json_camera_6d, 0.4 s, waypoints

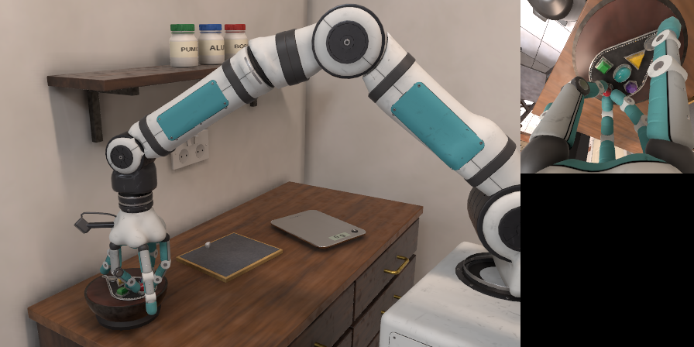R -220 203 940, 0 96 28, 76 -18 62, 10, tips 0 -13 146, 95 -31 143, 7 10 146, -7 11 146, -90 -29 145. Base. Camera 540, -1 -96 -28
{"arm": {"position": [-0.220, 0.203, 0.940], "rotation": [-0.646, -0.212, 0.734, 0.764, -0.184, 0.619], "gripper": 0.010, "thumb": [0.000, -0.013, 0.146], "index": [0.095, -0.031, 0.143], "middle": [0.007, 0.010, 0.146], "ring": [-0.007, 0.011, 0.146], "little": [-0.090, -0.029, 0.145]}, "base": [0.000, 0.000, 0.000]}

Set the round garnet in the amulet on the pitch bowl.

{"arm": {"position": [-0.220, 0.207, 0.941], "rotation": [-0.646, -0.212, 0.734, 0.763, -0.184, 0.619], "gripper": 0.000, "thumb": [0.000, -0.009, 0.145], "index": [0.097, -0.031, 0.141], "middle": [0.005, 0.009, 0.145], "ring": [-0.005, 0.008, 0.145], "little": [-0.089, -0.029, 0.145]}, "base": [0.000, 0.000, 0.000]}
